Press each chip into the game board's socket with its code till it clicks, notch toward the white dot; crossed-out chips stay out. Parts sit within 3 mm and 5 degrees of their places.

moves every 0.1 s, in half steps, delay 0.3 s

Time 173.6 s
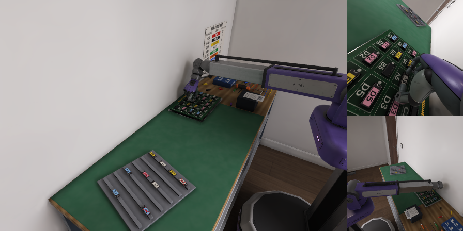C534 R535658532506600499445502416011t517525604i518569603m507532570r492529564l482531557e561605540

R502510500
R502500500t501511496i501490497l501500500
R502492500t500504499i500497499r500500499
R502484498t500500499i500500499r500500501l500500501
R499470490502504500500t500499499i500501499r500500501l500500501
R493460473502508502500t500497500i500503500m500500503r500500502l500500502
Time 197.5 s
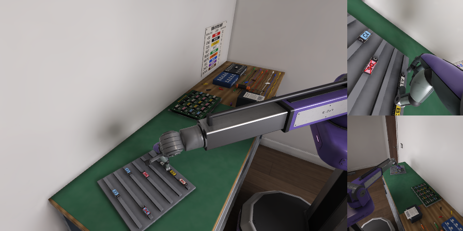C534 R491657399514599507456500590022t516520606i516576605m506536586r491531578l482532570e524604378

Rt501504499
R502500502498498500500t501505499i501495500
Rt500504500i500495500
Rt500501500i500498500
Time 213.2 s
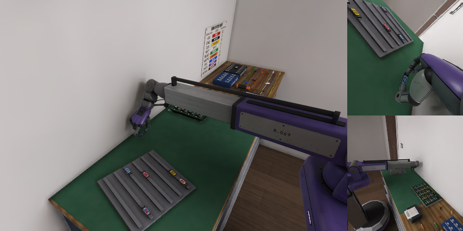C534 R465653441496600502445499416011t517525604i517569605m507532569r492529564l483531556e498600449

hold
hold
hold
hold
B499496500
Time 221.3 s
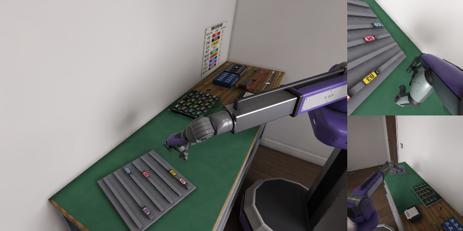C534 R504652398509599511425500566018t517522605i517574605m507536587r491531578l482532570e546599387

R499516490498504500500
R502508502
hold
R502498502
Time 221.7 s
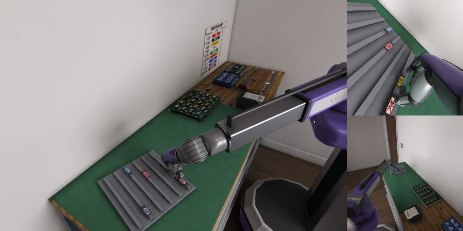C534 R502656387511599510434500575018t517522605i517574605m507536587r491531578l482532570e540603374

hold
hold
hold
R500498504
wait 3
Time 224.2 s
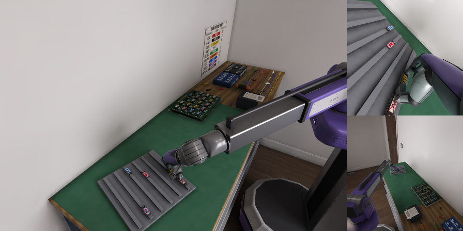C534 R502656388511599510434500575011t518525604i517569605m507533578r492529571l483531563e540602375

R521492633498456502500t500507497m500499496r500500496l501500497
R521496636498452502500t500508497i501491496m500499496r500500496
R521498634496452500500t500510497i502489496m500500497r500500496
R521496634496454500500t500511496i502488495m500500497l500500499
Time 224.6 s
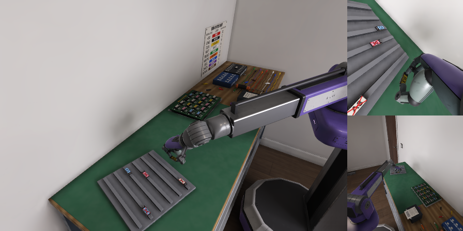C534 R505652407508599511419500558011t518525604i517569605m507532574r492529567l483531559e549598397

R521496634496454500500t500513495i502487494
R519498635498454502500t501514495i503486493
R519498637498454502500
R521498634498454500500
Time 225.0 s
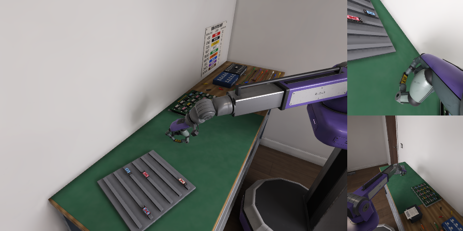C534 R509651434505599510404502528010t517525605i517569605m507532570r492529564l483531557e559598428

R521498634498454498500
R519498635498454498500
R519498635498454500500
R519498635498452500500
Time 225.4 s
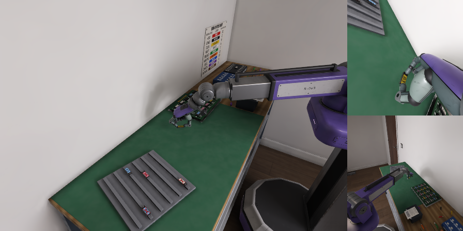C534 R513652461501600509400502496010t517526605i518569606m507532570r492529564l483531557e565598459

R521498636498452498500
R519496637498452498500
R519496633498454498500
R519498633500454498500
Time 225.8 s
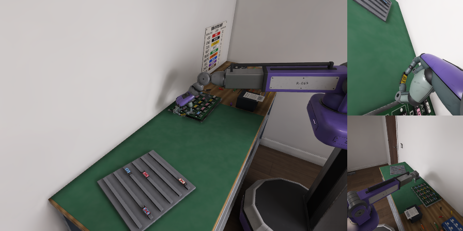C534 R517652489499600508407502463010t517526605i518569606m507532570r492529564l483531557e566598491

R519498635500454496500
R519498633500454496500
R518500625500456496500
R516506607500462498500
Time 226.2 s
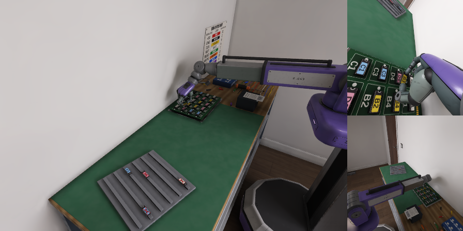C534 R521651516498600506424502435010t517526605i518569606m507532570r492529564l483531557e562598522

R512510569500476498500
R506514534500488498500
R503512508
R502510500t501509496i501489495
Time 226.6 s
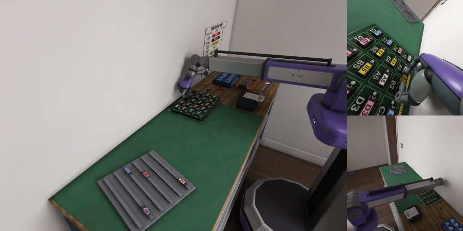C534 R524653538498600504443502418010t517526605i518569606m507532570r492529564l483531557e558599546

Rt500506498i500493497
hold
hold
hold
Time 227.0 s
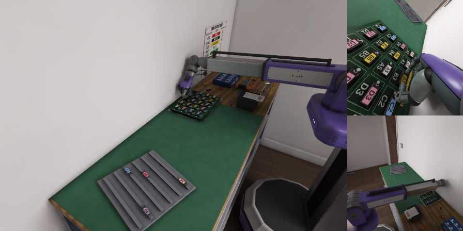C534 R524655539499600504445503417010t518525605i518569606m507532570r492529564l483531557e558601547

hold
hold
R502496498
hold
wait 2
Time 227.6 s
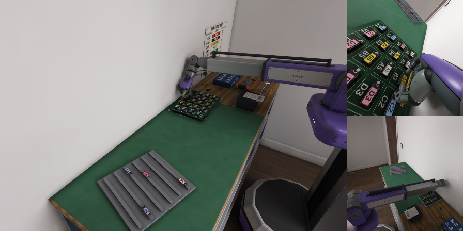C534 R524655539499600505444503417010t517525605i517569605m507532570r492529564l483531557e558601547

R502502500500496502500
R502506500502494504500
R502508502
R502506500
R502506500
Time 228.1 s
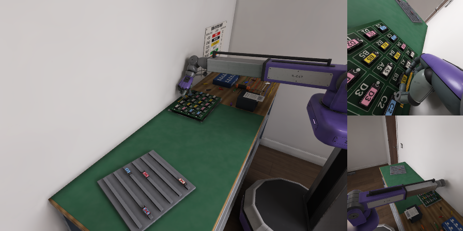C534 R524656539497600505446503416010t517525605i517569605m507532570r492529564l483531557e557602547

R502508500
R502512500
R502516500t500507497i501493497
R502522500t500509497i502491497
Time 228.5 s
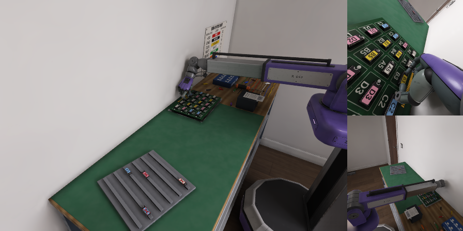C534 R524657539497600506447503416010t517525605i517569605m507532570r492529564l483531557e558603547

R502526500t500510496i502490496
Rt501512496i502489497
Rt501513496i502488497
Rt501514495i502486496
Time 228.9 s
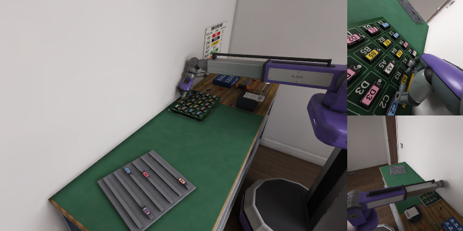C534 R524658539496600505446502416011t517525604i518569603m507532570r492529564l483531557e557604547

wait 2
R502510500
R502500500t501511497i502490498
R502492500t500504499i500497499
R504486498t500500499i500501499r500500501
R507472489500492500500t500499499r500500501
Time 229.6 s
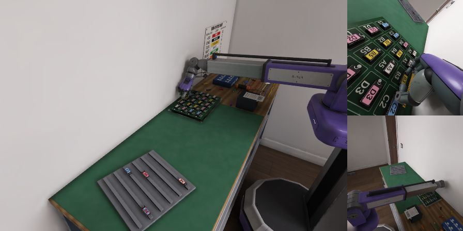C534 R524658539497600505447503416011t518525605i518569604m507532570r492529564l483531557e558604547

R511460473500480502500t499497500i499503500m500500503r500500502l500500502
R521468439500454504500t499496501i499504502m500502509r500500503
R532482406501430506500m500501511r499502509l500501506
R532494392499418506500i500503501m500502511l500500508
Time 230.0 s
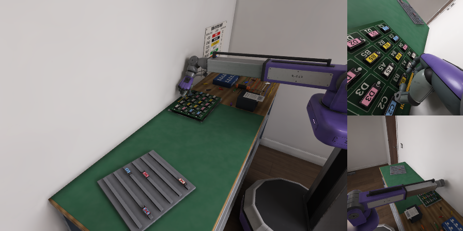C534 R525654536496600505452503412012t517524604i518570603m507532570r492529565l483531557e557600545

R526498392499414506500m499503508r499502508l500501509
R515498400496414504500i500501501l500501507
R505500405496414504500m500502503r500501503l500501502
R493500418494420503500l500501502
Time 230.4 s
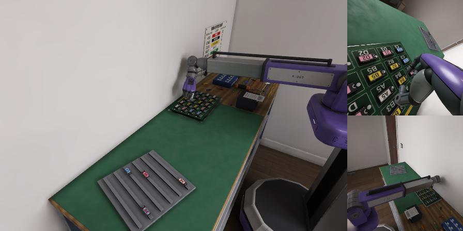C534 R530651516489599502502502400018t517521605i517574605m507534584r491530575l482531566e552598530

R486502433494428503500l500501502
R487506457496450500500
R493508477498474500500
R497506492498490500500l500500501
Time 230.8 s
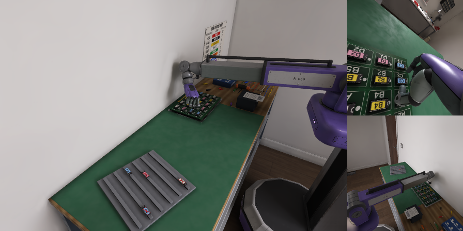C534 R529652499488599493556501417019t517521605i517574606m507536586r491531578l482532569e539599514

hold
R502498502500500500500
hold
hold
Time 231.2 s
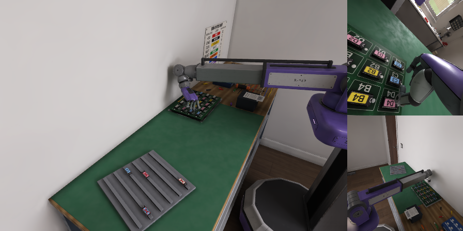C534 R527653496489599490565500424019t517521605i517574606m507536586r491532578l482532570e535600510

hold
hold
R502498502
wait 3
B500502500
B501507500
B503516500
B505525500
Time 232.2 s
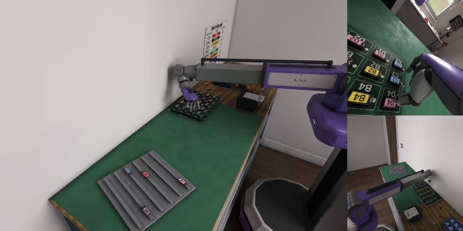C534 R527653496489599490565500424019t517521605i517574606m507536586r491532578l482532570e535600510

B506533500
B507540500
B508547500
B510554500
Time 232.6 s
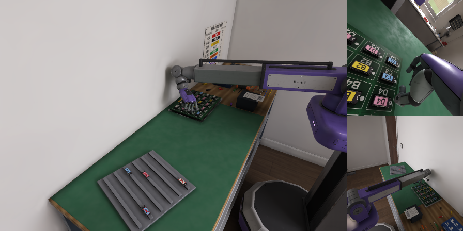C534 R522653488489599490565500424019t517521605i517574606m507536586r491532578l482532570e530600502

B511560500
B511564500
R502498500 B512568500
B512571500
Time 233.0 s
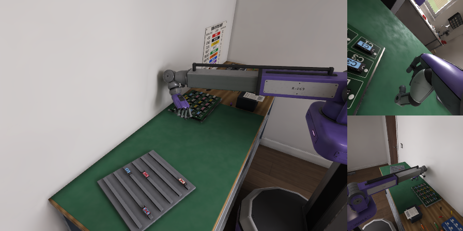C534 R511653470489599490565500424019t517521605i517574606m507536586r491532578l482532570e519600484

B513573500
B513574500
B513573500
B512572500
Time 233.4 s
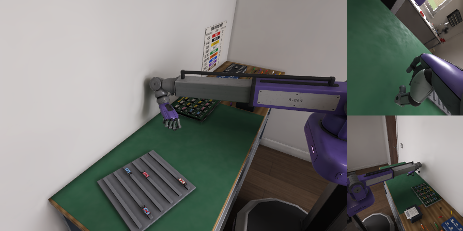C534 R495653445489599490565500424019t517521605i517574606m507536586r491532578l482532570e503600459

B512570500
B512565500
B511562500
B510557500
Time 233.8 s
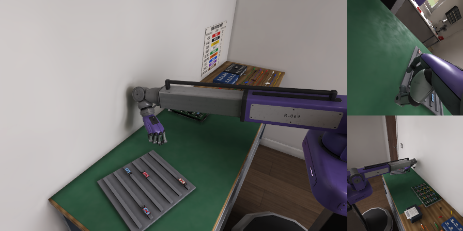C534 R479653419489599490565500424019t517521605i517574606m507536586r491532578l482532570e487600434

B509551500
B508543500
B506536500
B505528500
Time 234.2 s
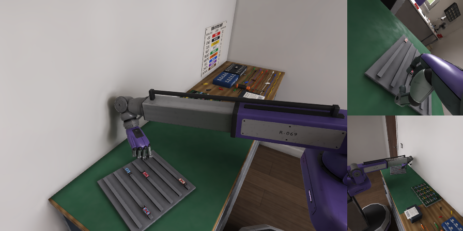C534 R466653399489599490565500424019t517521605i517574606m507536586r491532578l482532570e474600413

B504520500
B502511500
hold
hold
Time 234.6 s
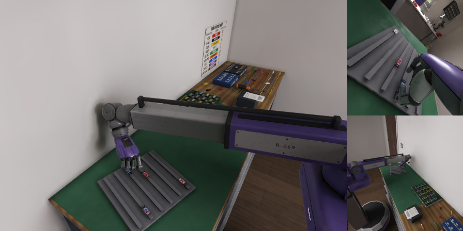C534 R459653388489599490565500424019t517521605i517574606m507536586r491532578l482532570e468600403

hold
hold
R492508503
R487516506
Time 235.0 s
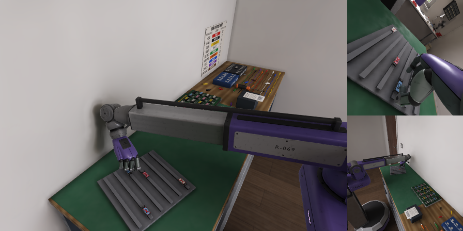C534 R459653388489599490565500424019t517521605i517574606m507536586r491532578l482532570e467600402

R488524503
R496524500
R502518500
R504512502t500501500i500498500
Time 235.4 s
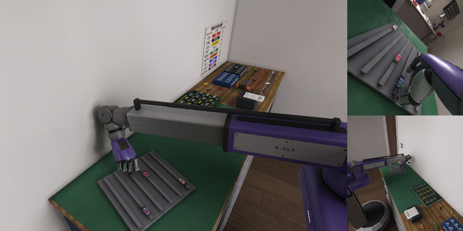C534 R457656388489599490565500424019t517521605i517574606m507536586r491532578l482532570e465603402

Rt501505499i501495500
hold
Ri500495500
Rt500500499i500498499
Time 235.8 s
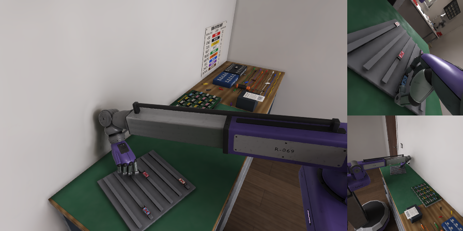C534 R457659388489599490565500424017t517523605i517573605m507536586r491532578l482532570e465606402

Rt500505498i501493497m500499497r500499497l501500498
Rt500504499i501495498m500498496r500499496l501499497
R502490500m500498496r500499496l501499497
R502480502t500505498i500495499m500499496r500499496l501500497
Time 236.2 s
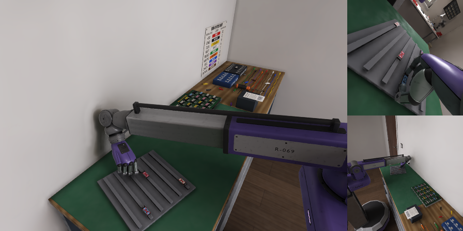C534 R457659388489599490565500424014t517524604i517570605m507536586r491531578l482532570e465606403

R507466507500504500500i501494499r500499496
R516460520500514500500t500506498i501493498m500499496r500499496l501500498
R536466552502536498500t500507498i501491497m500499496r500499496l501500497
R552480589502560496500t500506498i501492497m500499496r500499496l501500496
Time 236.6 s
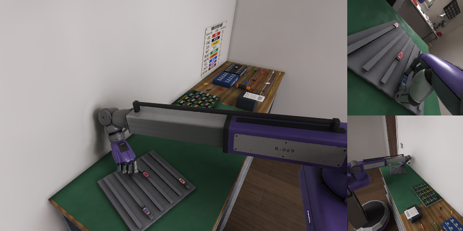C534 R457656389489599490565500424012t517525604i517569605m507534581r492530573l483531565e465603403

R553492615501572494500m500499496r500499496l501500496
R542498624501574494500t501507498i502491496m500499496r500499496l501500496
R530498627501572494500t501508497i502490495m500499496r500499496
R524498628501570494500t501510497i502488495m500500496r500500496l500500498
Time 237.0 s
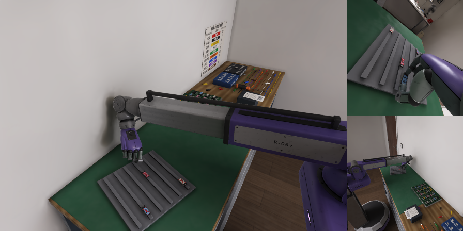C534 R466652404489599495534499406011t517525604i517569606m507533576r492529569l483531561e480599419

R520498627501570494500t500511496i502488494
R518498629499570494500t500512496i502487494
R513498619500564496500t500513495i502486493r500501498
R508502606500554498500t500514495
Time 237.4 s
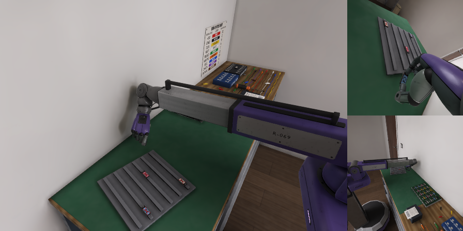C534 R471652431493600500483499401011t518525605i518569605m507533571r492528565l483531557e495599443

R502504570500536498500t500514494i503485493
R500508538500518500500
R499504512502506500500
Rt500510496i502489495m500500499r499500498l501500500
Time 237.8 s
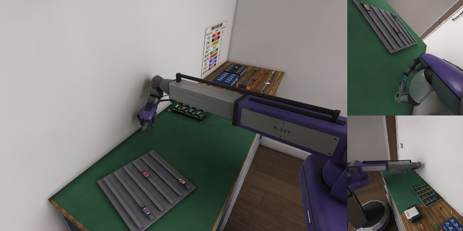C534 R473652452496600500447498415011t518525605i517569605m507533571r492529564l483531557e504600459

Rt500507497i501492496
hold
Ri501492497
Rr500500499
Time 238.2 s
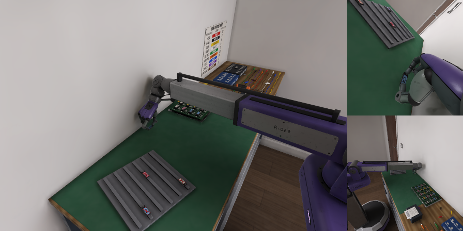C534 R473653454497600501445499417011t517525605i518569605m507533570r492529564l483531557e505600460

R502498498
hold
R500498498
R500498498
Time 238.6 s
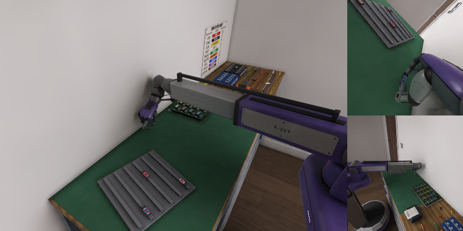C534 R473653453497600501445499417011t517525605i518569606m507533570r492529564l483531556e505600460

hold
hold
hold
B500498500
B499493500
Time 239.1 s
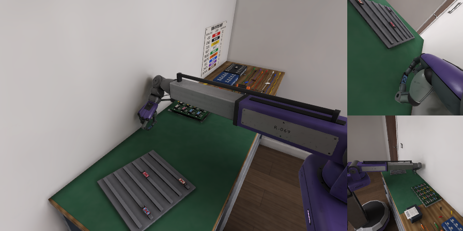C534 R473653453497600501445499416011t517525605i518569606m507533570r492529564l483531556e505600460

B497484500
B495475500
B494467500
B493459500
B492452500
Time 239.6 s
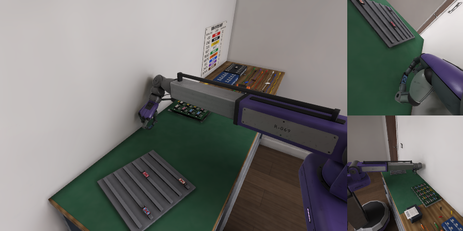C534 R475653456497600501445499416011t517525605i518569606m507533570r492529564l483531556e508600465

B491446500
B490440500
B489436499
B488432499
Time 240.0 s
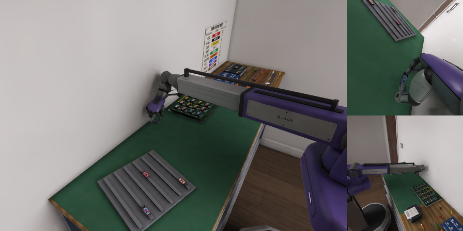C534 R484653472497600501445499416011t517525605i518569606m507533570r492529564l483531556e518600481

B488429500
B488427500
B487426500
B487426500
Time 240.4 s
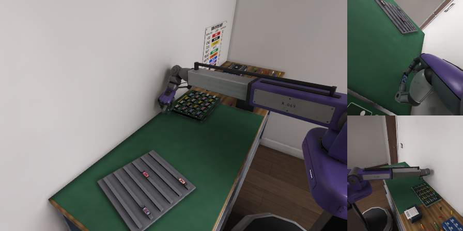C534 R499653495497600501445499417011t517525605i518569606m507533570r492529564l483531556e533600505

B488427500
B488430499
B489434499
B489438500
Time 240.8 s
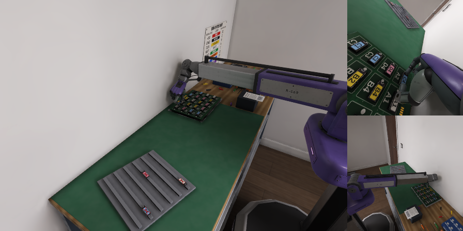C534 R515653521497600501445499417011t517525605i518569606m507533570r492529564l483531556e549600531

B490444500
B491450500
B493457500
B494465500
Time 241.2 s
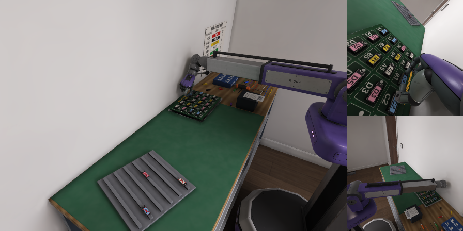C534 R530653545497600501445499417011t517525605i518569606m507533570r492529564l483531556e563600554

B495472500
Rt500506498i501492496 B497481500
B498489500
hold
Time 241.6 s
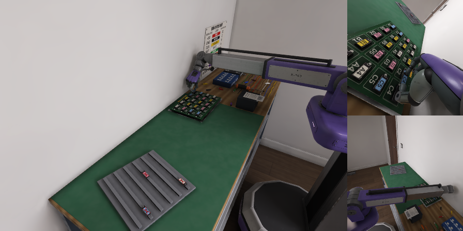C534 R539653559497600501445499417011t517525605i518569606m507533570r492529564l483531556e571600567

hold
hold
hold
hold
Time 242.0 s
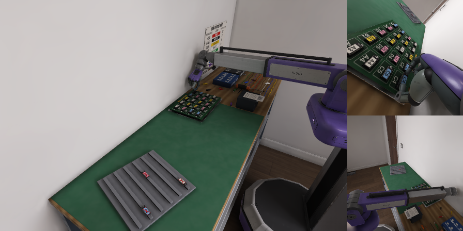C534 R541653563497600501445499417011t517525605i518569605m507533570r492529564l483531556e573600569

R498508504500498498500
R495518509498498498500
R495516509
R500508504
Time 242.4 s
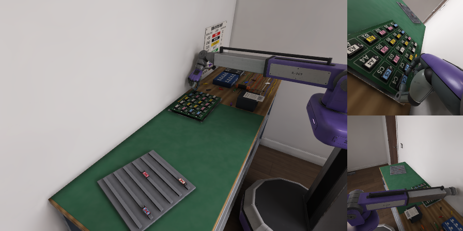C534 R541654563497600501445499416011t517525605i518569605m507533570r492529564l483531556e572601570

R502504500
R502504498
R502508498
R502512500
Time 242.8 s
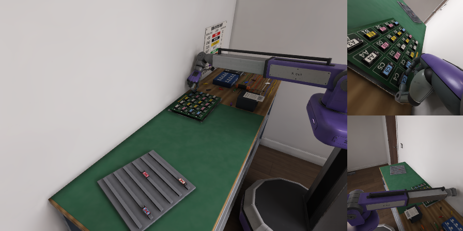C534 R540657564497600500446499416011t517525605i518569605m507533570r492529564l483531556e571604571

R502516500
R502522500t500508498i501491496
Rt500509498i502489496
Rt501511496
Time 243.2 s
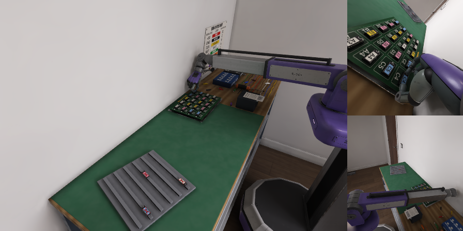C534 R540658564497600500446499416011t517525604i518569604m507533570r492529564l483531556e571605571

Rt501513496i502488497
Rt501514495i502486496
Rt501515495i502486495
R500512500
R500504500
R500496500t500508498i501493498
R500490500t500500499i500500499r500500501l500500501
R508478495t500499499i500501499r500500501l500500501
